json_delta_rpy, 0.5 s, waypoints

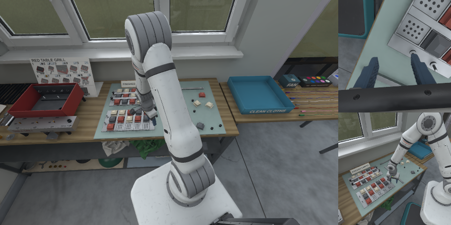R 470 -8 90, -8 -6 -100, 98 17 -9, 53. Base. Head -27 52. Camera -9 116 793, 55 -28 -79, -46 -89 0

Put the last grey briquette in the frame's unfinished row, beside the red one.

{"arm": {"position": {"x": -76.0, "y": -154.6, "z": -2.4}, "rotation": {"roll": -5.7, "pitch": -1.3, "yaw": -34.1}}, "base": {"forward": -0.1, "left": 0.0, "turn_left": 0.0}}
